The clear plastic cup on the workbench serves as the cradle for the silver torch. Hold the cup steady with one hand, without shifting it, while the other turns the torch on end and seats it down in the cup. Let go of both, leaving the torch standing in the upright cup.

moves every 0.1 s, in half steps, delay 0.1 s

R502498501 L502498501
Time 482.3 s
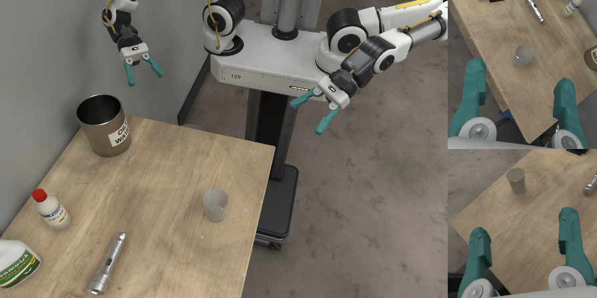C551 R451655434545549425418490444072e478572494 L548640383429557459444489582072e651607448

R500496500
R494490495499502504500
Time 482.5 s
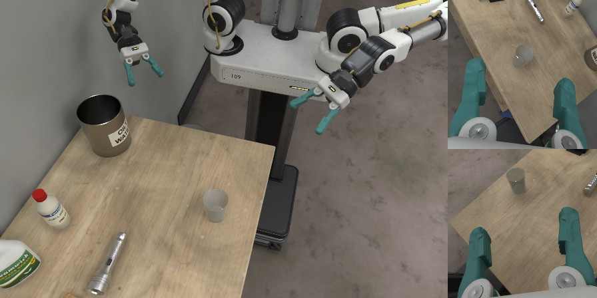C551 R451655434545549425418490444072e478572493 L549640383429557459444489582072e651607448

R483476490498504509500
R473460482496508515500e527490498
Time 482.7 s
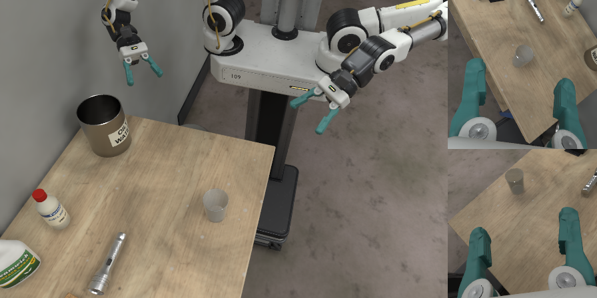C551 R450654433544550425418489445072e478572493 L549640383429557459444489582072e651607448

R466444472494510521500e536486495
R461430466494512525500e547484488
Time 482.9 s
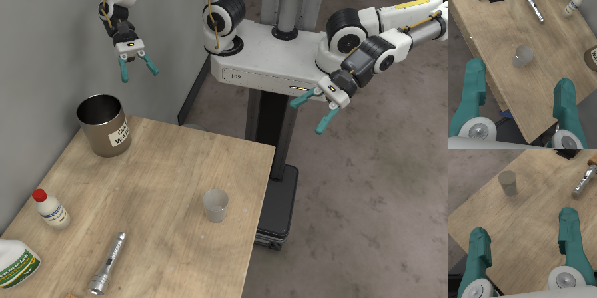C551 R447649431539551423417483447072e481571493 L549640383429557459444489582072e651607448

R461420456494512528500e554484475
R464416448496512529500e559486464
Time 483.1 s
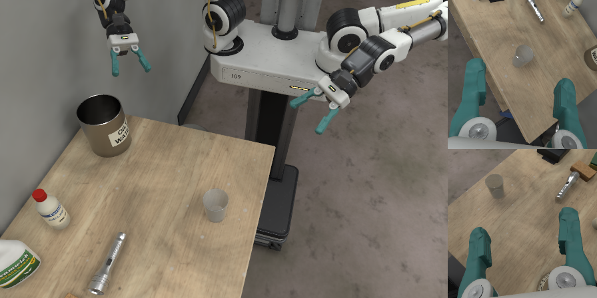C551 R443642428531553421417475451072e485569492 L549640383429557459444489582072e651607448

R471420436497512530500
R479430424498512529500e558494436 L500500500
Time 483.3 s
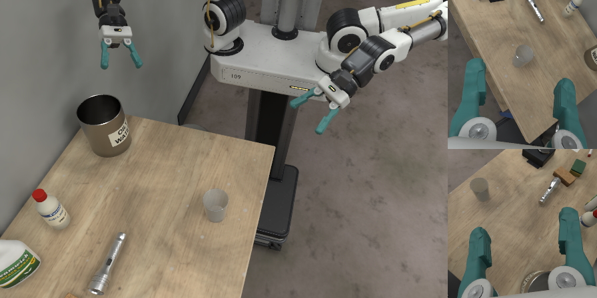C551 R440634422522555419418466454072e492567488 L549640383429557459444489582072e651607448

R486446412501510526500e553502422
R491474406504508518500e540512410
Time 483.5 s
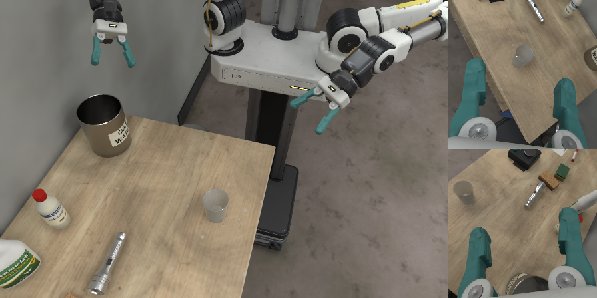C551 R438627414513557419420458457072e498567482 L549640383429557459444489582072e651607448

R497506398507508510500e524522401
R498542396509508502500
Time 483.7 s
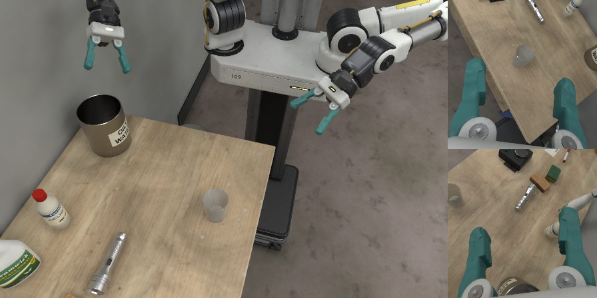C551 R437625404508559420422454458072e502568473 L549640383429557459444489582072e651607448

R497574400508510493500e491540401
R496600412508510486500e473546410
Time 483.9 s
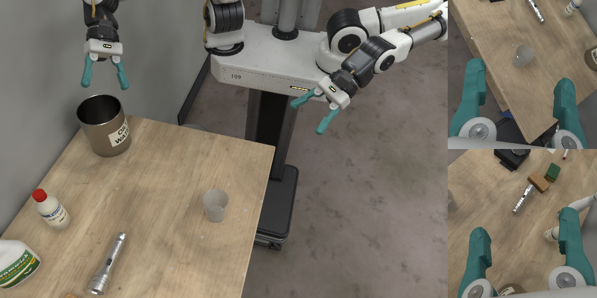C551 R437630393507562422420456458072e503571463 L549640383429557459444489582072e651607448

R498618426507512478500e461550418
R500626443506514472500e451552431
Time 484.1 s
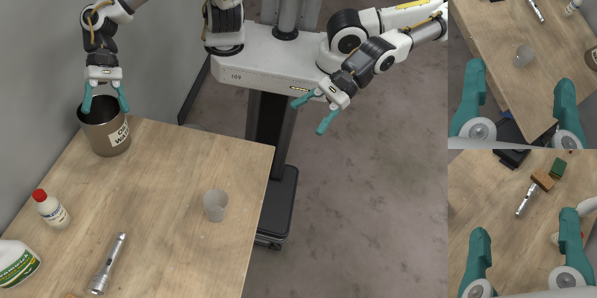C551 R437641384508565424417463459072e501575453 L549640383429557459444488582072e651607448

R502624457503516470500e446554445
R505616466501516468500e445552457
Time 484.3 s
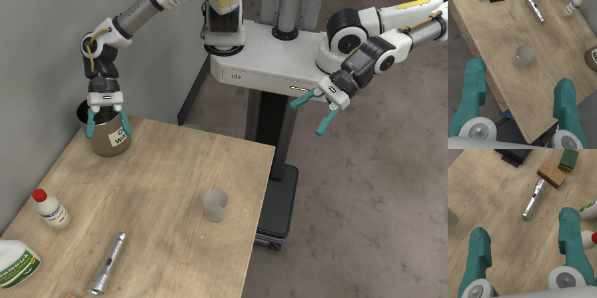C551 R437654378511565425411473463072e496581445 L549640383429557459444488582072e651607448

R505602476498516469500e447548468
R506584485499516472500e452540477
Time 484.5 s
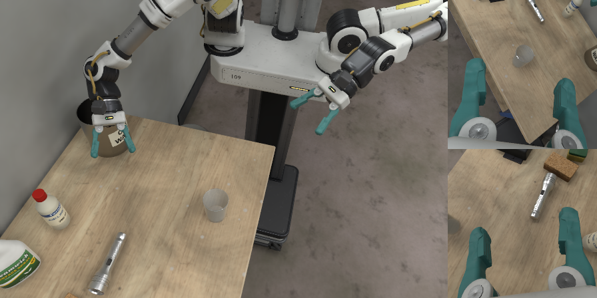C551 R438666375515564425407483467072e490586441 L549640383429557459444488582072e651607448

R506566489498514476500e462534484
R505546494498510483500e472524491
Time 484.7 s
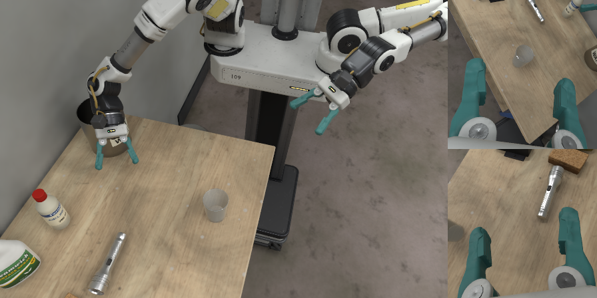C551 R438674373517562424404493473072e485591438 L548640383429557459444488582072e651607448

R504524498497506490500
R502508501
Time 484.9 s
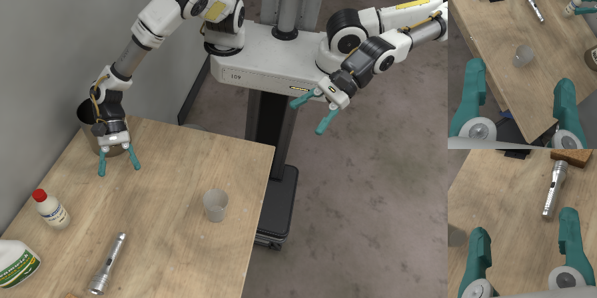C551 R438678372518561423403497475072e482593437 L548640383429557459444488582072e651607448

hold
hold
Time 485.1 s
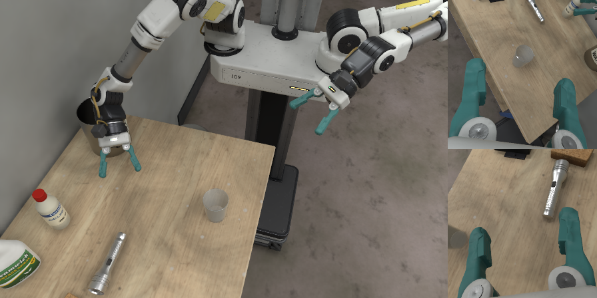C551 R439679372518560422403498476072e482594437 L548640383429557459444488582072e651607448

L500498503
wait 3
R502496504
hold
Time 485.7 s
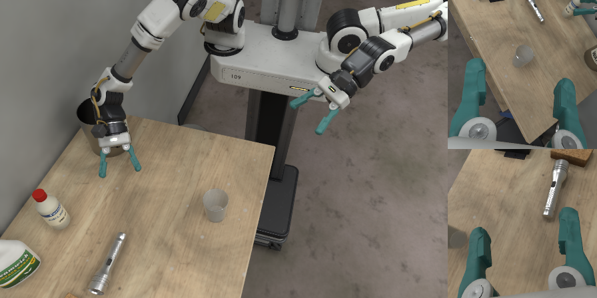C551 R439679372518560422403498476072e482594437 L548640383429557459444488582072e651607448

hold
R500498503
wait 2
R497506488500504500500 L480514490499502502500
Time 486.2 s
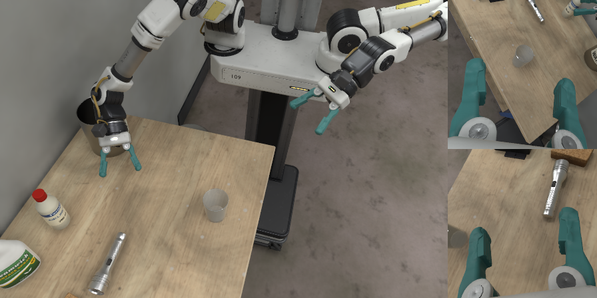C551 R439679373518560422403498476072e482594437 L548640383429557459444488582072e651607448

R495516474503506500500 L460530477498502503500
R492522467503508500500 L448540473495502504500
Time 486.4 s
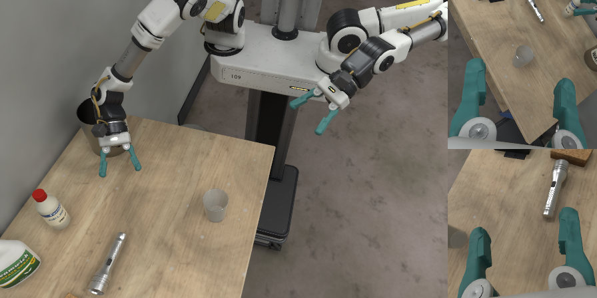C551 R438679372517560422403498477072e482594437 L547641382428557459444488582072e650606446

R490522467503508500500 L448542479495502504500
R492520471503510500500 L451544488496504505500
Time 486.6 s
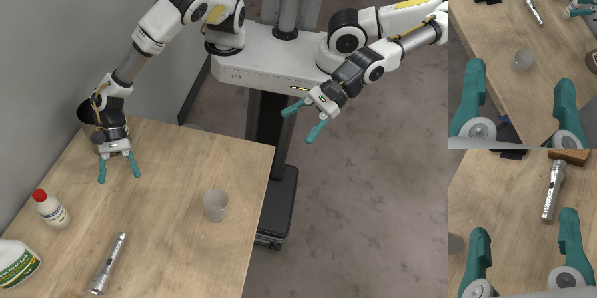C551 R438681369516561423402499479072e481597435 L543644380428556460445488583072e645600440

R493520470503510500500 L451552496496506505500e340368483
R490526460503516500500 L441566506493508510500e321394466
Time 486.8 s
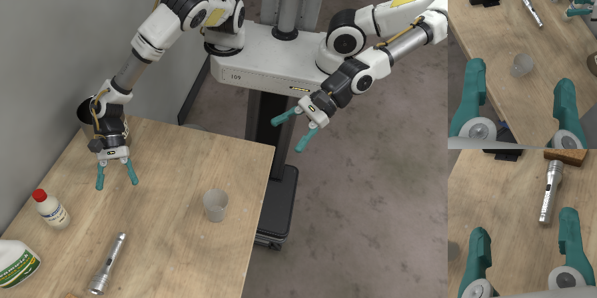C551 R437684365514562423402499481072e481599433 L538649377427555460446489583072e636592437

R486538449503522500500 L434578505485508514500e354464428
R486544445504526501500 L431590506481508516500e413538390
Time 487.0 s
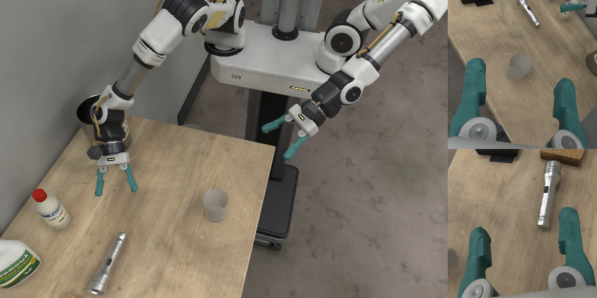C551 R436686362511563423401499485072e481602431 L533655377424553462449488585072e618579434

R489546444504528501500 L435604507478508516500e443584373
R491548448504530501500 L440612503481510516500e460624373
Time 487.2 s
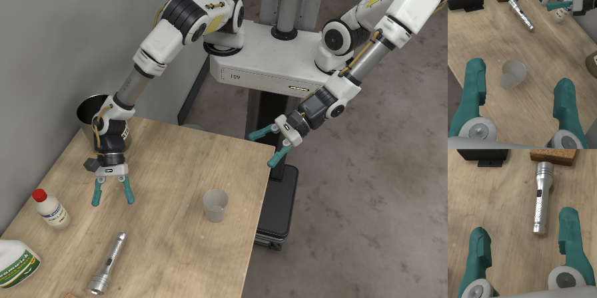C551 R434692355504564423400500495072e481607429 L523665378419544462453491588072e609582423

R490550453504532501500 L441616499481510516500e468642389
R488548459503528500500 L448610496483508512500e479652414
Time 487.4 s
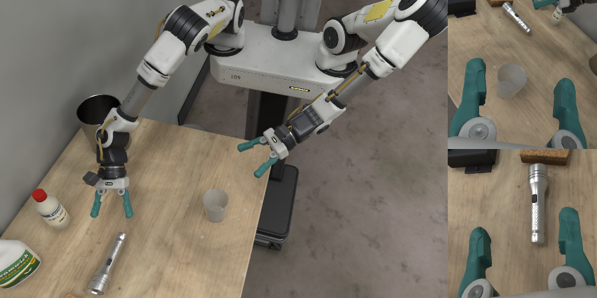C551 R433697349497566425400500505072e482612427 L517677378415537461457494590072e605594410

R490546467503524500500 L458602496487506510500e496652442
R492538477502516501500 L474582498492504507500e511626468
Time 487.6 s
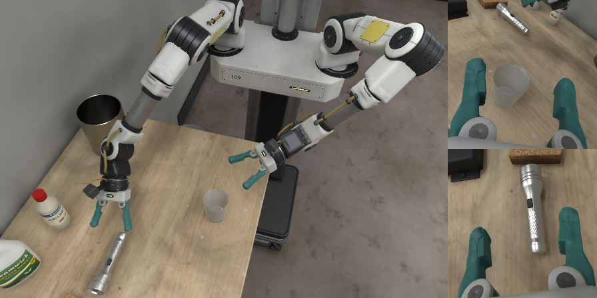C551 R432702345489567426401501515072e482618425 L511688377412530462460498592072e603609401

R496528485 L486562499e506590485
R499514494499504502500 L494534501497500500500e498542493
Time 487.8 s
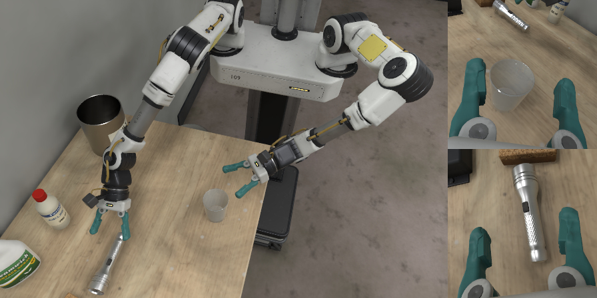C551 R431707342485568428402500521072e482622424 L507697376411526463462499592072e604622397

R500502500 Le497514498
hold
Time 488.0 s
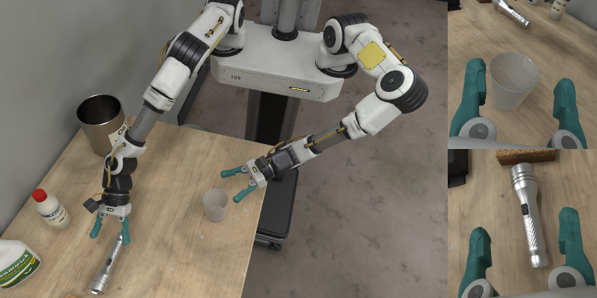C551 R430709341484567428402500522072e482625423 L506701376411526463462500592072e603628396

hold
hold
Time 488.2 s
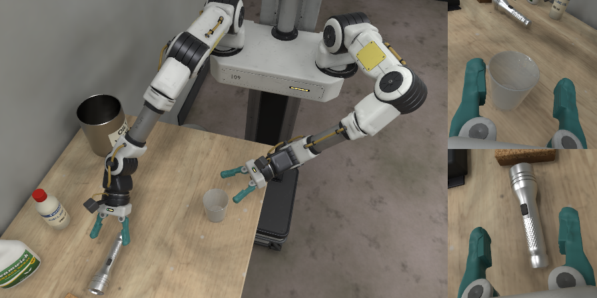C551 R430709341483567428403500523072e482625423 L506701376411526463462500592072e603628396

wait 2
L503496502
hold
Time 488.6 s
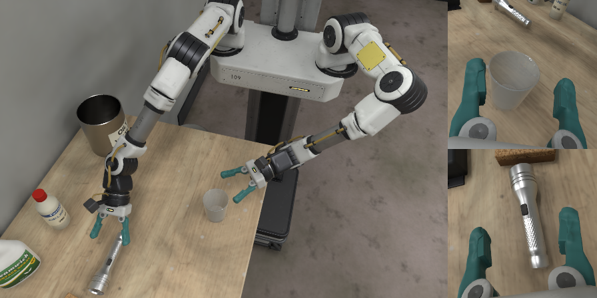C551 R430709341483567428403500523072e482625423 L506701376411526463462500592072e603628396

hold
hold
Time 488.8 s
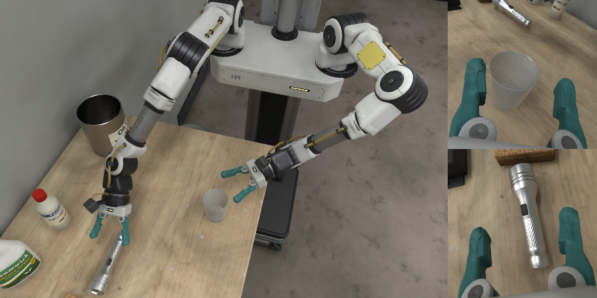C551 R430709341483567428403500523072e482625423 L507701376411526463462500592072e604628396

R501514508500500500488 L500520500
R502532514 L500546500
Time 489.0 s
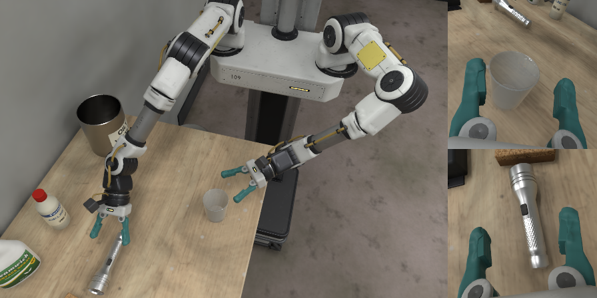C551 R430708341483567428403500523072e482625423 L507701376411526463462500592072e604628396

R502550517 L498574496
R500556513 L493586492e498590503
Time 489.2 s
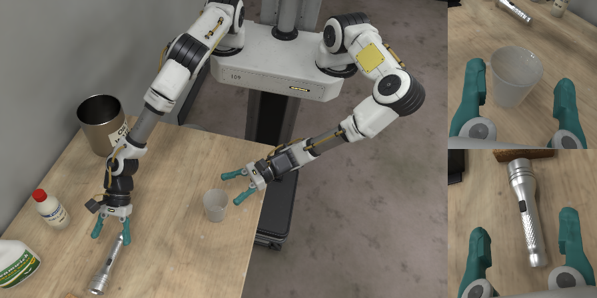C551 R430710341483567428403500523072e481627423 L507704376411526463462500592072e603631396

R500552510 L480572490e491584506
R501542506 L468546486
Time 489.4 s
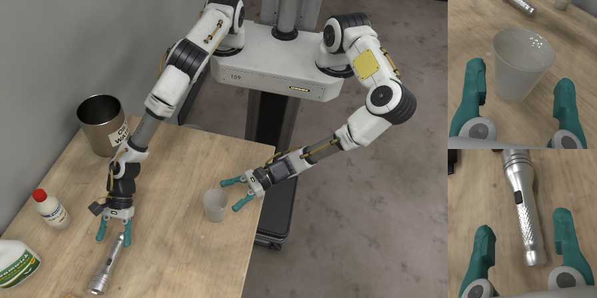C551 R430717343483567428403500522060e481631423 L506714375411526463462500592072e602640396

R502530501 L465520486
R500524500 L468510489
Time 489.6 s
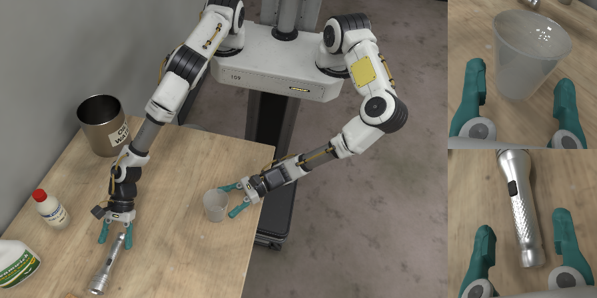C551 R430722343483567428403500522060e480635423 L503720373411525463462500592072e600646396

R500516500 L476502492500500500500
R502510501 L485500494
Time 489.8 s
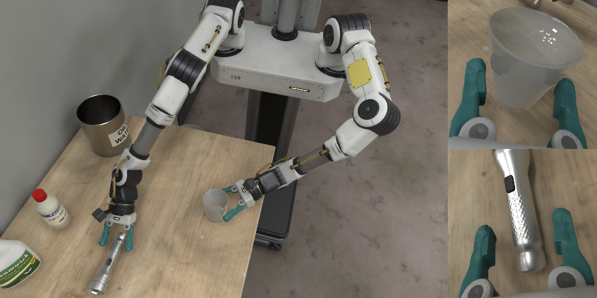C551 R430724343483567428403500523060e479638424 L500721372411526463462500592072e597648396

R503504502 L493498500
hold
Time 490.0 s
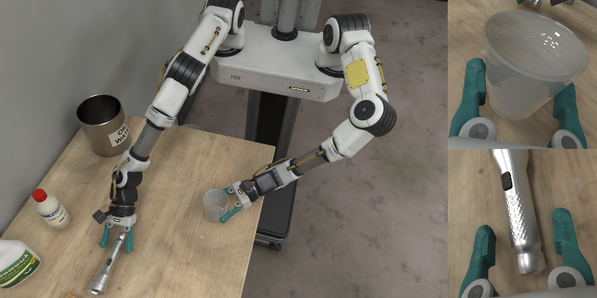C551 R430726342483567428403500523060e479640424 L497721371411526463462500593072e595649396

hold
R500498503499500502467 L502498501500500500492
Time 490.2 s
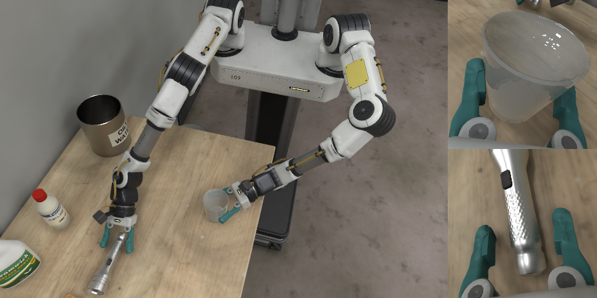C551 R430727343483567428403500523060e479640424 L497721371411526463462500592072e595649396

hold
hold
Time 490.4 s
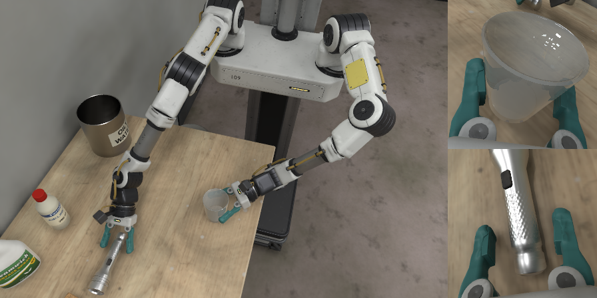C551 R430727343483567428403500523060e479640424 L497721371411526463462500592072e595649396

R503496502
L502498501500500500492
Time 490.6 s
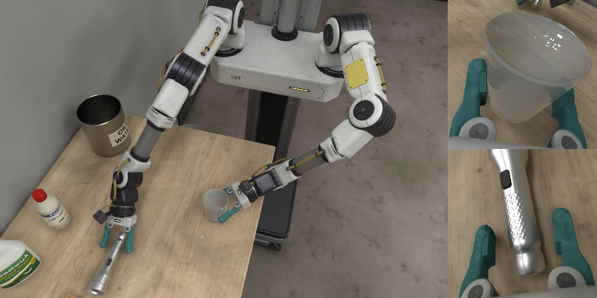C551 R430727343483567428403499523060e479640424 L497721371411526463462500592068e595649396

hold
hold
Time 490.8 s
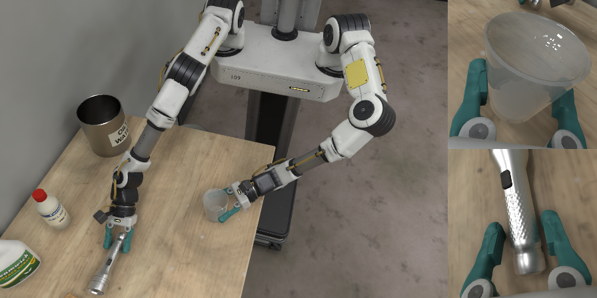C551 R430727343483567428403500523029e479640424 L497721371411526463462500592068e595649396

R502498504500500500495 L502498501500500500504
hold
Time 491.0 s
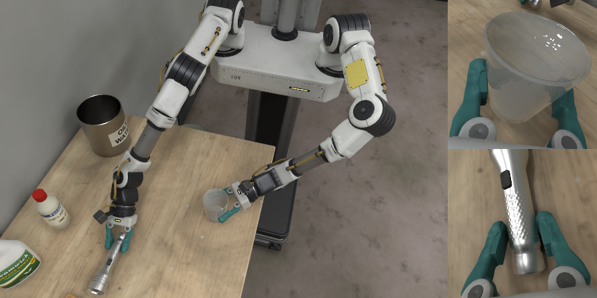C551 R430727343483567428403500523029e479640424 L497721371411526463462500592067e595649396

hold
hold
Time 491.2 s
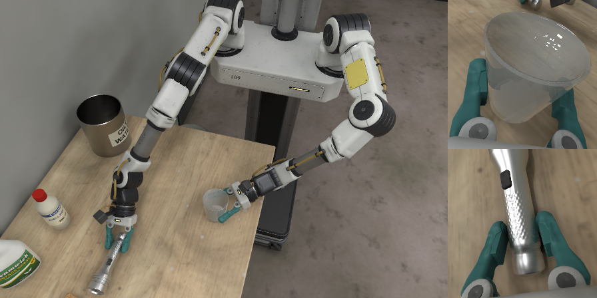C551 R430727343483567428403500523029e479640424 L497721371411526463462500592067e595649396

hold
R502498501 L500500503
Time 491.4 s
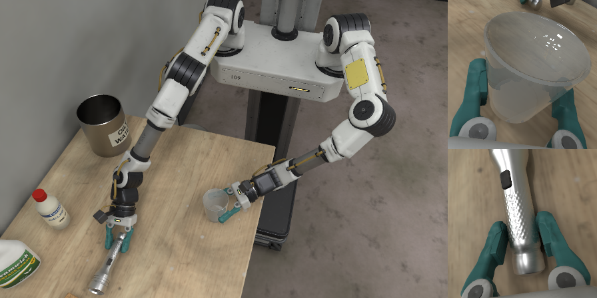C551 R430727343483567428403500523029e479640424 L497721371411526463462500592068e595649396

hold
hold
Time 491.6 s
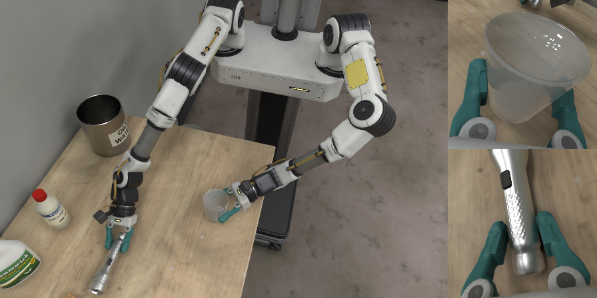C551 R430727343483567428403500523029e479640424 L497721371411526463462500592068e595649396

hold
R502478501
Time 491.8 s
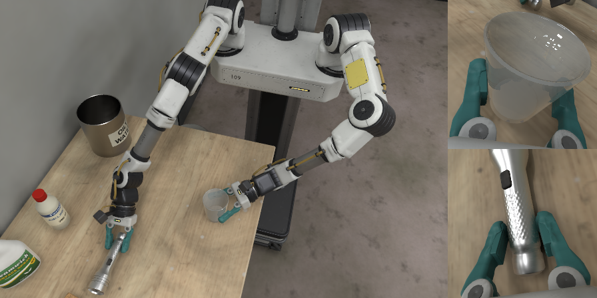C551 R430727343483567428403500523029e479640424 L497721371411526463462500592068e595649396

R503454500501500498500
R502428494
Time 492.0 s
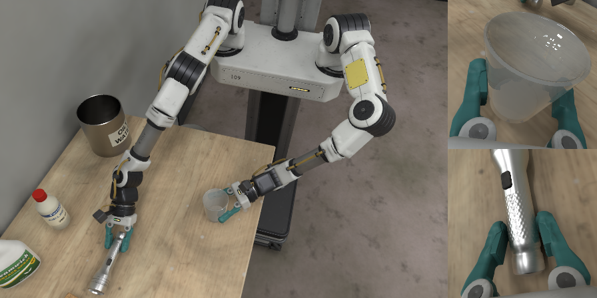C551 R430725342483567428403500523029e479639424 L497721371411526463462500592068e595649396

R504414491504500498500
R507404488506500499500
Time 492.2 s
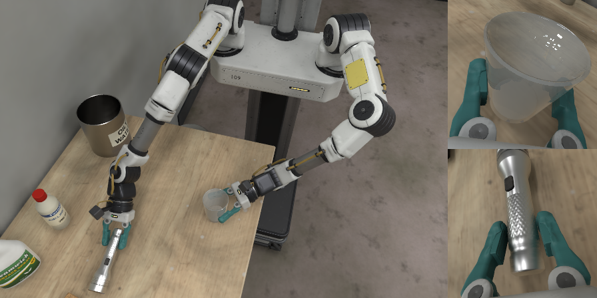C551 R430717342483568428403500523029e480634423 L497721371411526463462500592068e595649396

R512404487506500499500
R526404489504500498500
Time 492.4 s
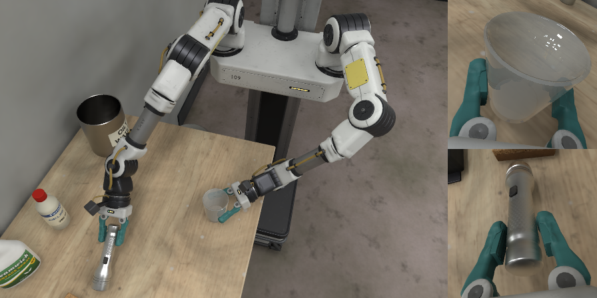C551 R431708340484569430403500523030e482627423 L497721371411525463462500592068e595649396

R539404494504496498490
R559404504503488500500
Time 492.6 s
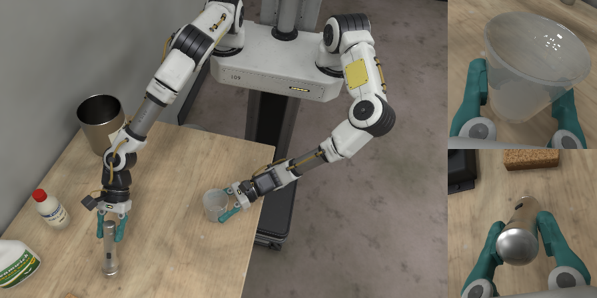C551 R433699339484570431403501523029e485620423 L497721371411526463462500592068e595649396

R576408515503480500500
R594418528503474500500
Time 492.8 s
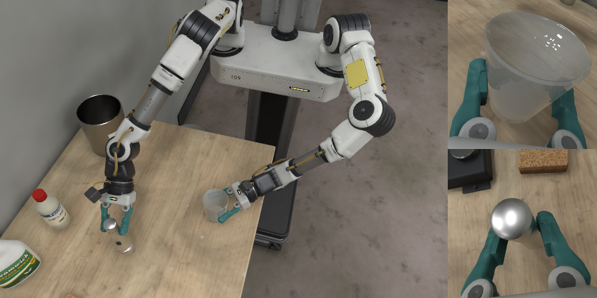C551 R439690340487571431402500518029e489612425 L497721371411525463462500592068e595649396

R600430540503470500500e536416539
R604444548501470498500
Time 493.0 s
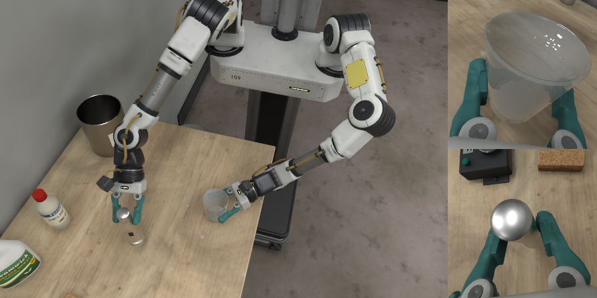C551 R449682343494571430400500509029e494603428 L497721371411525463462500592068e595649396

R606454552501470498500
R608464556501470498500
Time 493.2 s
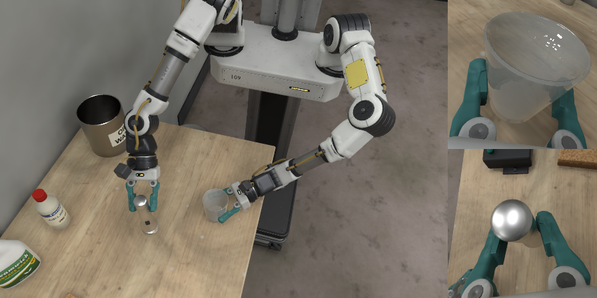C551 R456678346499572430400500502029e497594432 L497721371411525463462500592068e595649396

R610470560500470500500
R611478563498472499500
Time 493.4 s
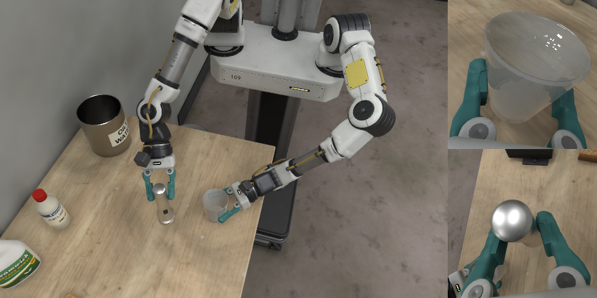C551 R469674353508572431401500489029e500588438 L497721371411525463462500592068e595649396

R609482564498474499500
R599492561498476499500
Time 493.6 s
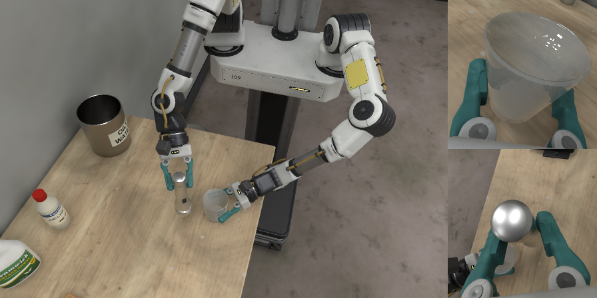C551 R480672360514571431402500480029e503582443 L497721371411525463462500592068e595649396

R591498555498478499500
R572506544498484499500
